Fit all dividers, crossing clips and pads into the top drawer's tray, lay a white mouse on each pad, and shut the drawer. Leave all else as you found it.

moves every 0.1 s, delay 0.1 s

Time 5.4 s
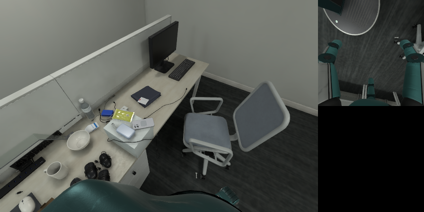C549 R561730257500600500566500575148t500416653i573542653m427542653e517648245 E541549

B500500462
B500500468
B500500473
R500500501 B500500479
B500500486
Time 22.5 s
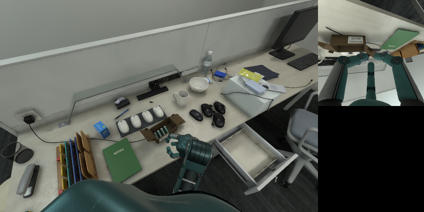C549 R508650321444575536419459459019t500482653i515509653m485509652e511648250 E541549

R434502514499470500500
R433502511498471500500
R432502509497473500500
R431501507496474498500
R431500506496474496500
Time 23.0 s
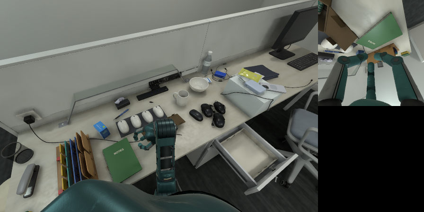C549 R472651325436577499450458424019t500482653i515509653m485509652e505646264 E541549

R430498504497476493500
R430498501498478491500
R429497496499479489500
R429497493501481487500
R431498489504483486500
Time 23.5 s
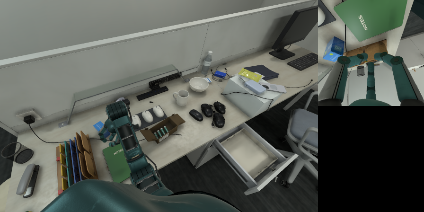C549 R435650324457586472479460411019t500482653i515509653m485509652e485636280 E541549

R431499484506485486500
R433501480509488485500
R433503478512490486500
R436505476516492487500
R441507475519493489500
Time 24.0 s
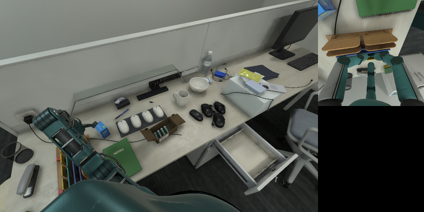C549 R400651315489597479493478403019t500482653i515509653m485509652e456621278 E541549

R456512479517495493500
R473516487512497497500
R488516495506499499500
R497513499
R500508501501500501500
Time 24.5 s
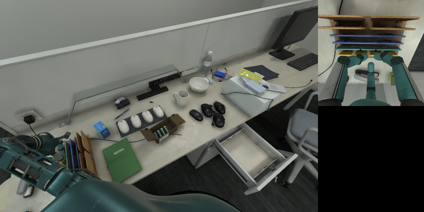C549 R383658308501600500499500400019t500482653i515509653m485509652e442613266 E541549

hold
hold
hold
R499510501
R498521503499501500500
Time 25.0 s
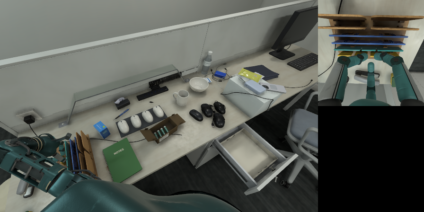C549 R383659308500600500499500400019t500482653i515509653m485509652e443614266 E541549

R497529504
R497532504500501500500
R498528502
R499520501500501501500
R500512500
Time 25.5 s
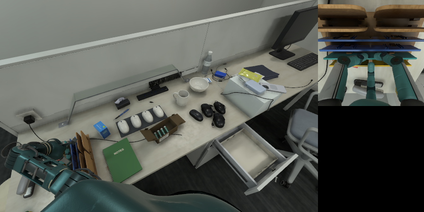C549 R382675309500600499497499400019t500482653i515509653m485509652e442612267 E541549

R500508500
R500505500
hold
hold
Rt500503500i498499500m502499500
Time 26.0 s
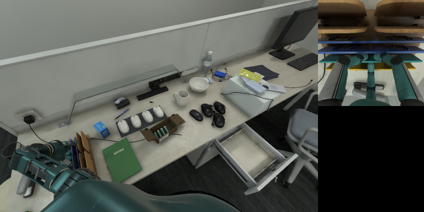C549 R381677310500600499497499400019t500482653i515509652m485509652e441612267 E541549

Rt500505500i496498500m504498500
Rt500505500i496498500m504497500
Rt500505500i496498500m505497500
Rt500505500i496497500m505497500
Rt500501500i495497500m500500499
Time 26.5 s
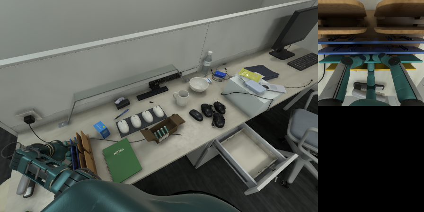C549 R382678309500600499497499400009t500488653i511506653m488507653e442612267 E541549

Ri495497500m500500499
Ri494497499
Rt500505498i495497497m507496497
Rt500509496i491495493m512493494
Rt500512494i487493490m517490491
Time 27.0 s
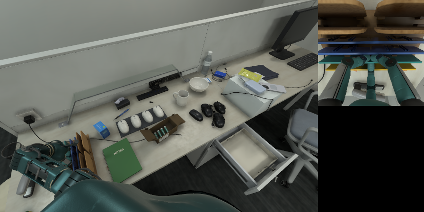C549 R382678309500600499497499400005t500490652i507504653m488507653e442612267 E541549

hold
R500499500
R500496500
R500492500
R500488500
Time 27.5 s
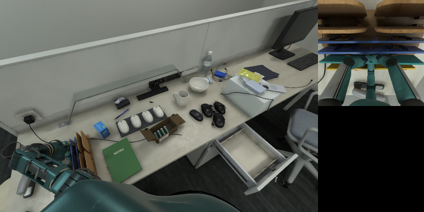C549 R382677309500600499497499400001t500492651i506503651m489506652e442612267 E541549

R501484500
R500476500
R500471500
R500471500
R501476499
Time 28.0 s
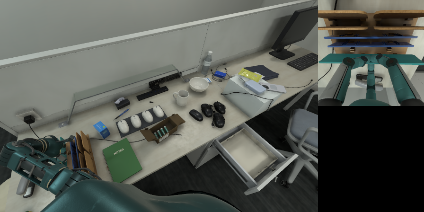C549 R382664309500600499497499400001t500492651i506503651m490506652e442612267 E541549

R500486500
hold
R500500500
hold
R502499501
R510492505502501498500
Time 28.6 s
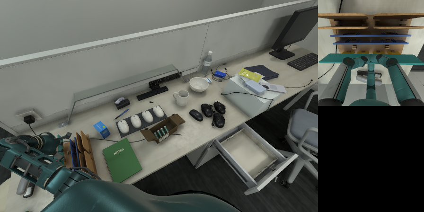C549 R382660309500600499497499400001t500492651i506503651m490506652e441611267 E541549

R521484511504503495500
R535477518506506493500
R548473522506508493500
R556475522504510494500
R560481521502512495500
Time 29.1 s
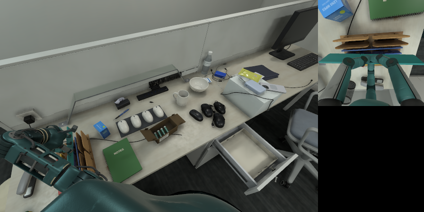C549 R396651317508599507490508401001t500492651i506503651m490506652e446616268 E541549

R562488520501512497500
R563494520500512499500
R564499519499510501500
R566501518498509502500
R566502515499507503500
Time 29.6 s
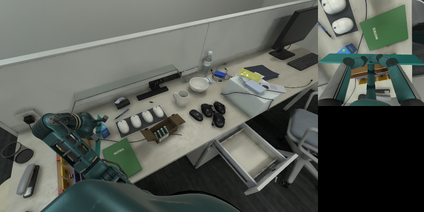C549 R429645328512599506469509405001t500492651i506503651m490506652e461626274 E541549

R566502512499505504500
R566501509500504505500
R566499507501504505500
R567497503503505504500
R566496498504506503500
